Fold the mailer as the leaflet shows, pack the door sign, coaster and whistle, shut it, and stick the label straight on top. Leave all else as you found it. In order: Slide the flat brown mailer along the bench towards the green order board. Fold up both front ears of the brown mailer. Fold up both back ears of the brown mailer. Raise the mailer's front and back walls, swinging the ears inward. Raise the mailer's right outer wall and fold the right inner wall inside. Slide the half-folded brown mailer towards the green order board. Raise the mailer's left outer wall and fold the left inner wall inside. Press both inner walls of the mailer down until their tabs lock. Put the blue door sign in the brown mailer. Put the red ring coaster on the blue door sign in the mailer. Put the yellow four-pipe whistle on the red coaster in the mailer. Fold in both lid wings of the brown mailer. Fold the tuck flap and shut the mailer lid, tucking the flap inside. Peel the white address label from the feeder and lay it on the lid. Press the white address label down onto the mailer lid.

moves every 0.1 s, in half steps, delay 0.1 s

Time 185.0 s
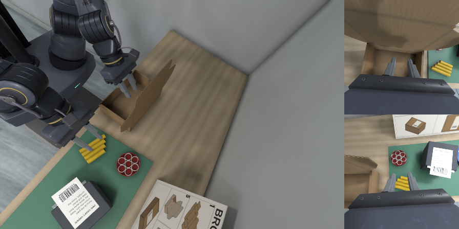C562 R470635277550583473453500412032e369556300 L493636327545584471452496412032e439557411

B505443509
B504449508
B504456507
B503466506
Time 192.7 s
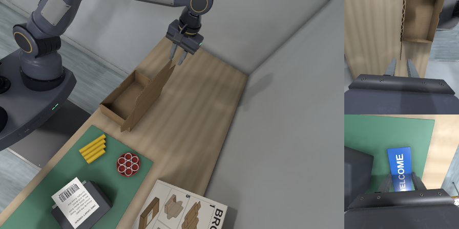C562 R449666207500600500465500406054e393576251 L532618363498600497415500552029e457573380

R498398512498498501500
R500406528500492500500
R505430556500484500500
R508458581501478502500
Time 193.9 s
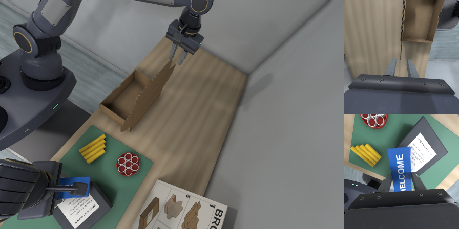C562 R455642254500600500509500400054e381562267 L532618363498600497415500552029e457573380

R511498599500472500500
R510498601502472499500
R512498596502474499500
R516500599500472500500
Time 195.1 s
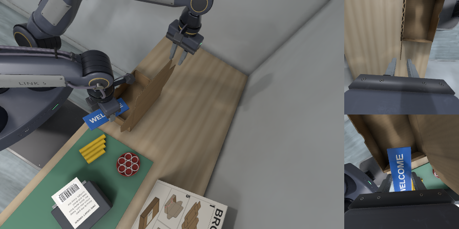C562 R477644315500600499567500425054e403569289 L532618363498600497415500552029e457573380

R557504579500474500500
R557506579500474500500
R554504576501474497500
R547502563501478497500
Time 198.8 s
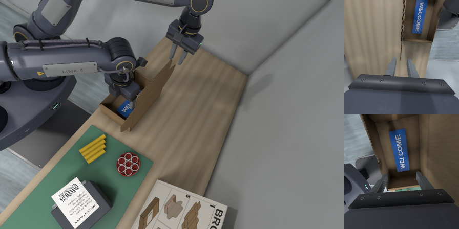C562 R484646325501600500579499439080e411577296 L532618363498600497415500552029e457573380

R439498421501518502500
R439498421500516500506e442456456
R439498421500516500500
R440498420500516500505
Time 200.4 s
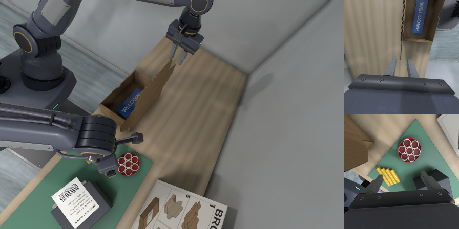C562 R485646275499600500536500407106e405573276 L532618363498600497415500552029e457573380

R568534492499512498500
R537550496501506497500
R514534497
hold
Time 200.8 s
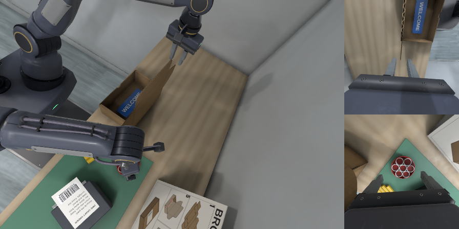C562 R498655273499600500529500404106e420588278 L532618363498600497415500552029e457573380

R498498501499500498500
hold
R497498499500502500500
R499498498500512500500
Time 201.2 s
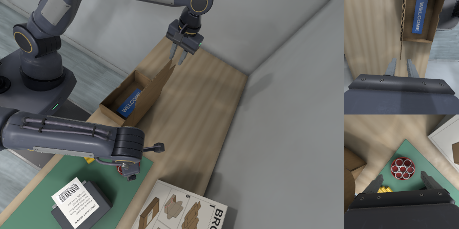C562 R498655273500600500528500404106e420588278 L532618363498600497415500552029e457573380

R500500500500524500500
R500504500500530500500
R501512497499528498500
R499534498499520498500
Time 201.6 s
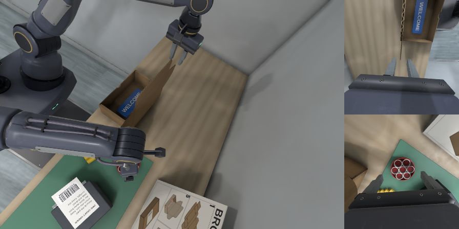C562 R499655273500600500511500401106e421588279 L532618363498600497415500552029e457573380

R498552501500512500500
R497550499500506500500
R497536499
R497518499
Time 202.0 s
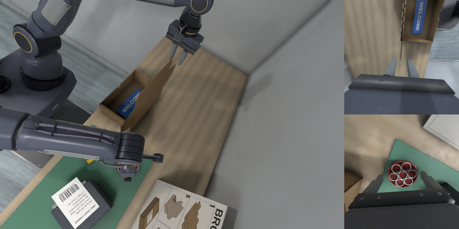C562 R499666273500600500503500400106e422590278 L532618363498600497415500552029e457573380

hold
hold
R498498501500500500460
R498498501500500500460
R497498499500500500460
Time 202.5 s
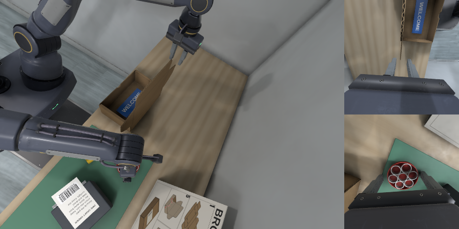C562 R499667273500600500503500400106e422591278 L532618363498600497415500552029e457573380

hold
hold
R498498501500500500460
R498498501500500500490
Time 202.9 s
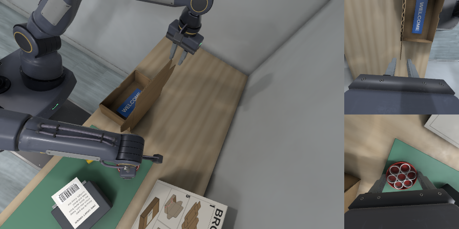C562 R499667273500600500503500400085e423591278 L532618363498600497415500552029e457573380

R497498499500500500490
R497498499502500499490
hold
hold
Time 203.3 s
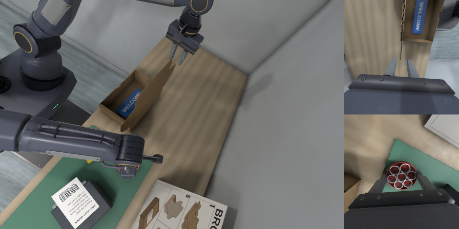C562 R499667273500600500503500400084e423591278 L532618363498600497415500552029e457573380

hold
hold
R469472504500504500500
R438446507500508500500
R416442510499512498500
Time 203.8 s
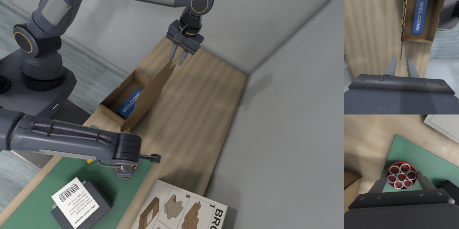C562 R495663274500600500501500400084e420588278 L532618363498600497415500552029e457573380

R407458509500514500500
R400462509501514502500
R401464511501512502500e419440506
R399464512498514501500e414446506
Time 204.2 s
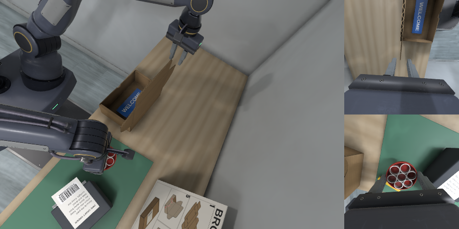C562 R475654276500600500491500400084e403571278 L532618363498600497415500552029e457573380

R406464518498514501500e416458501
R427466538501516502500e435470509
R455470561501520502500
R503482574500518500500
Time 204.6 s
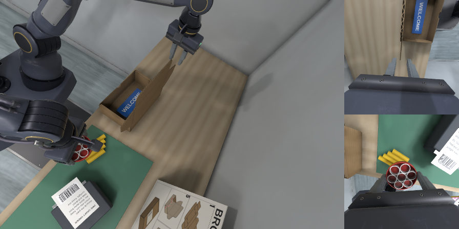C562 R457647282500600500479500402084e385561279 L532617363498600497415500552029e457573380

R539492583500516500500
R557498583500514500500
R561500583500514500500
R558500582502514499500
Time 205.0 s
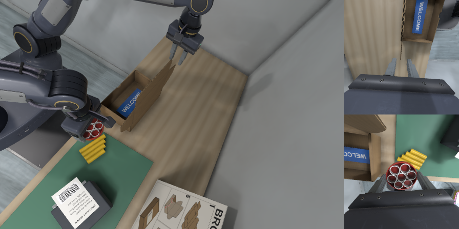C562 R466645300500600499467499406084e390562288 L532618363498600497415500552029e458573380

R561500583502512499500
R561498583499512498500
R561498583499514498500
R558500582501514497500
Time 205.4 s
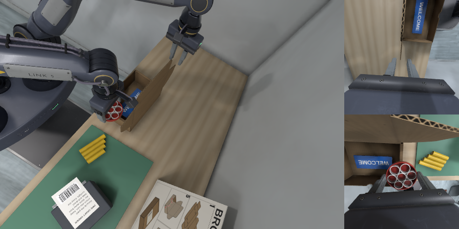C562 R480645319500600499458499409084e403570299 L532618363498600497415500552029e457573380

R558500580502514499500
R554498577500512500500
R548498567501510497500
R529498540501506497500
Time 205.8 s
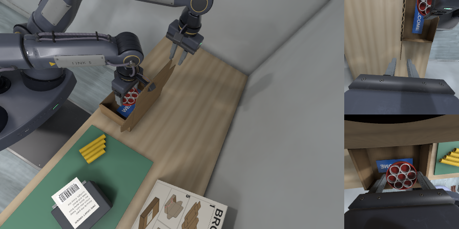C562 R492645336499600499449499414084e416585311 L532618363498600497415500552029e457573380

R509498512
hold
hold
R497530499
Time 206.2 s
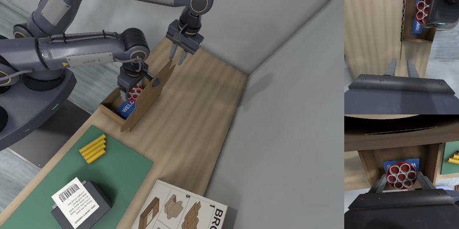C562 R495646339500600500448500415084e421592315 L532618363498600497415500552029e457573380

R499562498
R499576498
R499570498
R497558499
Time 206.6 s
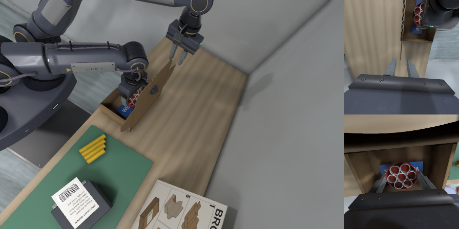C562 R495658339500600500448500415084e421592315 L532618363498600497415500552029e457573380

R497540499500500500513
R498520501
hold
hold
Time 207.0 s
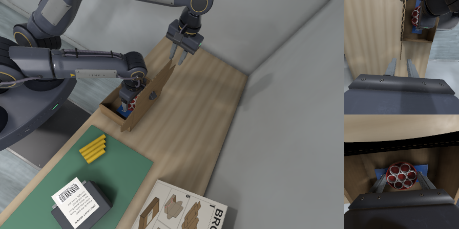C562 R496666339500600500447500415084e422594315 L532618363498600497415500552029e457573380

hold
hold
hold
hold
R497456499
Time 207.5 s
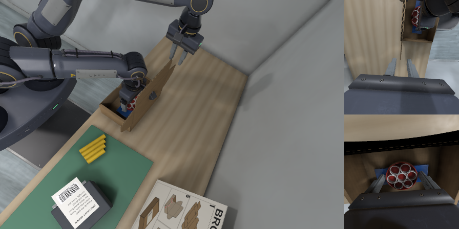C562 R496666339500600500447500415097e422594315 L532618363498600497415500552029e457573380

R494416496
R484408481499502498500
R472424462500506500504
R459450441500512500500
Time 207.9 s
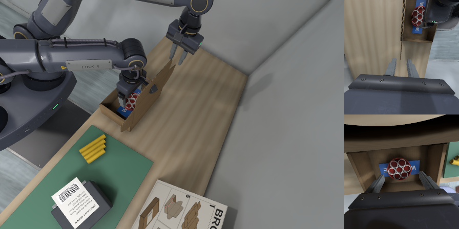C562 R494651337500600500447500416097e419589314 L532618363498600497415500552029e457573380

R450476423500514500507
R446492418500514500500
R443496415500516500505
R445498421500514500500
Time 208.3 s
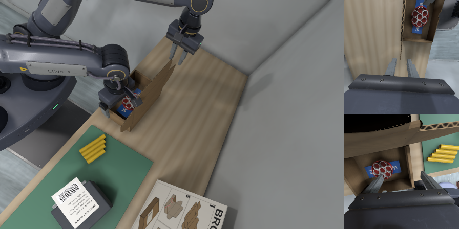C562 R483646320500600500438500422108e409575304 L532618363498600497415500552029e457573380

R446498418500514500500e454462465
R449498415500516500500
R453498413500516500500
R464502409499514503500
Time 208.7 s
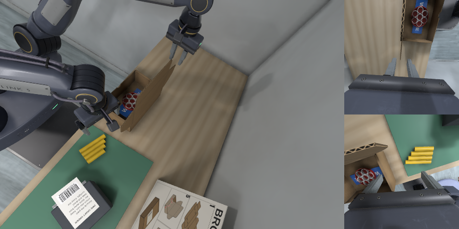C562 R472646302501600500429501430108e398566295 L532618363498600497415500552029e457573380

R474508413499514503500
R485532435500510500500
R490552465500506500500
R494540485
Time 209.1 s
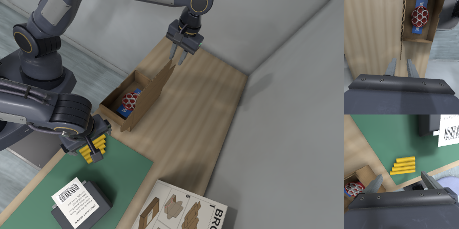C562 R467651286500600501423500436108e394564288 L532618363498600497415500552029e457573380

hold
hold
hold
R503528501499496498500
R503556503499492498500
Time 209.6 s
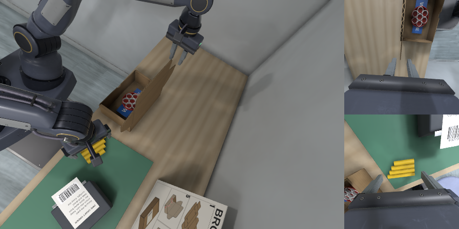C562 R467654285500600500423500437108e395565287 L532618363498600497415500552029e457573380

R500560500500494500500
R499546498
R498526501
hold
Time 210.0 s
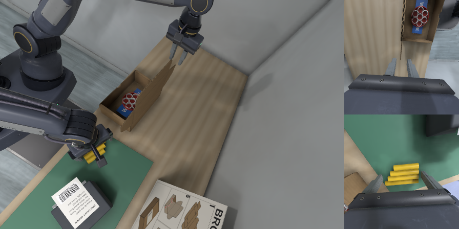C562 R468667285500600500425500434108e401568288 L532618363498600497415500552029e457573380

hold
R497498499500500500460
R497498499500500500460
R497498499500500500460
hold
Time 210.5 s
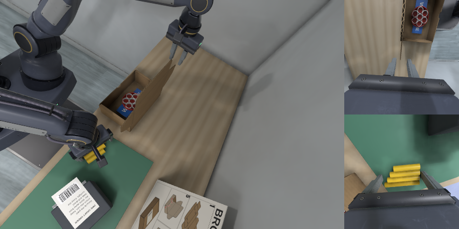C562 R468667286500600500425500434108e401568288 L532618363498600497415500552029e457573380

R497498499500500500460
R498500501500500500490
R498500501500500500490
R497500499500500500490
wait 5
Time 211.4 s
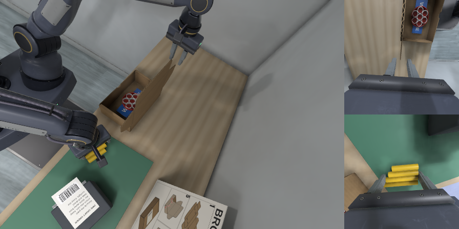C562 R468667286500600500425500434088e401568288 L532618363498600497415500552029e457573380

R499458503
R499418509
R502410533499494498500
R508428557500490500500
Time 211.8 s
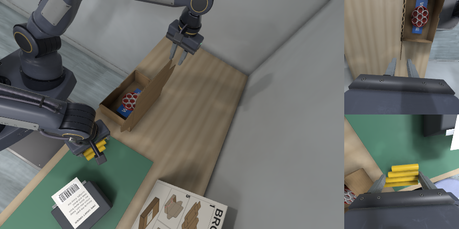C562 R468656287500600500426500433088e397566288 L532618363498600497415500552029e457573380

R517448575500488500500
R528466581500488500500
R538480586500486500500
R546492583502486499500
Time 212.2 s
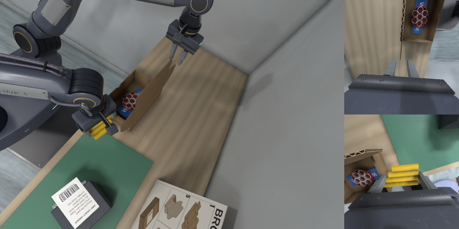C562 R474646304500600499432499426088e397566294 L532618363498600497415500552029e457573380

R548498582502486499500
R549500582500486500500
R552500583500486500500
R551500581501488497500
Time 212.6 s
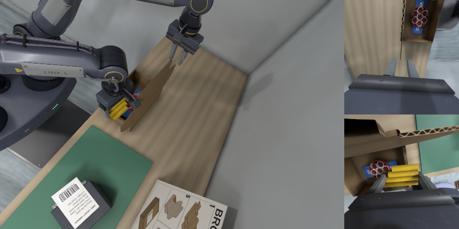C562 R485645322499600499441499420088e408574303 L532618363498600497415500552029e457573380

R547498576501488497500
R542498567500490500500
R524500540500494500500
hold
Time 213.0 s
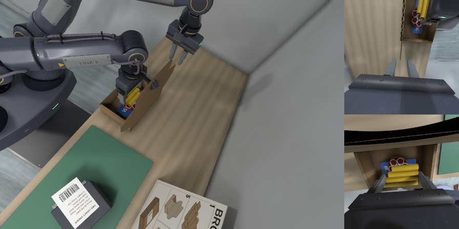C562 R495646338499600499447499415088e421592314 L532618363498600497415500552029e457573380

hold
hold
R497526499
R497556499
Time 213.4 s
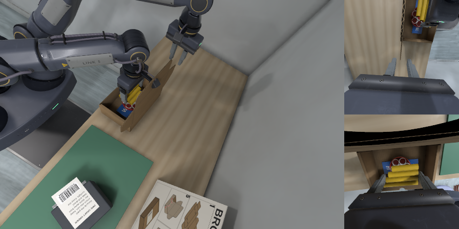C562 R495646338500600500448500415088e421591314 L532618363498600497415500552029e457573380

R497566499
R497556499
R496546500501498497500
R496534500502498499513
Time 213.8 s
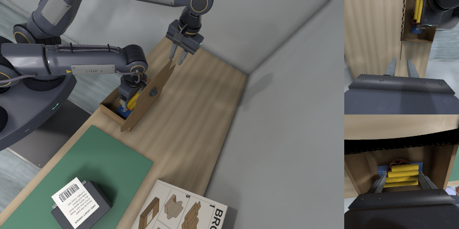C562 R495661338500600500448500415088e421592314 L532618363498600497415500552029e457573380

R498516501500500500500
hold
R497500499
hold
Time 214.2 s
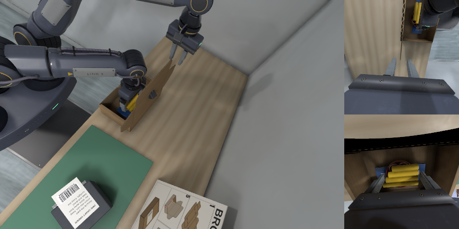C562 R495663339500600500448500415101e421592314 L532618363498600497415500552029e457573380

hold
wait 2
R496454501500500500492
R494412500500498500460
R484406493500490496500
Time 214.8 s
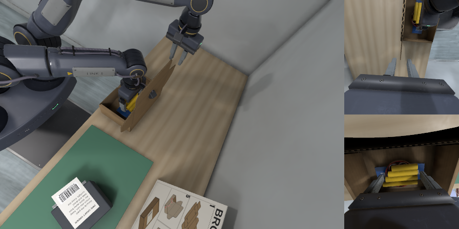C562 R495660339500600500448500415101e421592314 L532618363498600497415500552029e457573380

R479424485502480493460
R477446475503472492462
R482462466503468492474
R485468463501466491500
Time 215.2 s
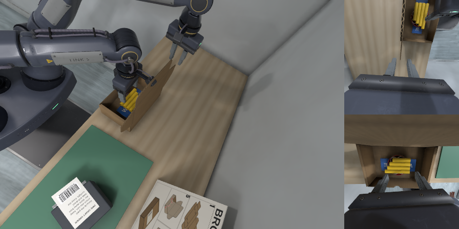C562 R492643336504600501460503408066e414582310 L532618363498600497415500552029e457573380

R485470463503464490492
R484472465503464490500
R486472465503466490500e470472469
R486470465503466490500
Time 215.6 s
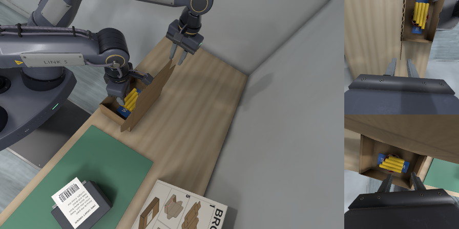C562 R489637328511599505487506401053e407574301 L532618363498600497415500552029e457573380

R483470464501466491496
R483470464501466491500
R486472465503466490500
R486470465503466490500
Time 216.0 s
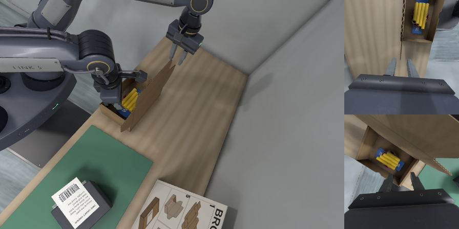C562 R486631320516598510513508401049e401568294 L532618363498600497415500552029e457573380

R483470464503466490496
R482470466503466490500
R483470464503464490500
R485472463503464490500
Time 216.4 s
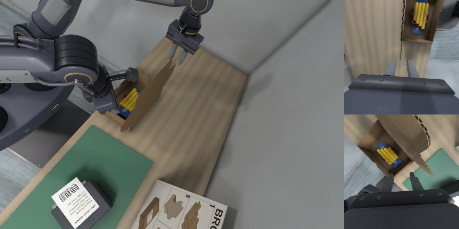C562 R483624312520597516539508408045e395565285 L532618363498600497415500552029e457573380

R486472465503464490495
R490474465503466490500
R496480463503466492496
R510486460503464490500
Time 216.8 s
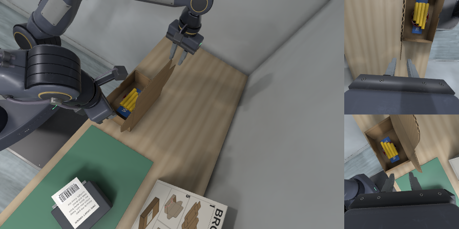C562 R481618304522594525565505424035e391564275 L532618363498600497415500552029e457573380

R521494460503466490494
R533504459503466490500
R538510459501468491500
R526508474500482496500
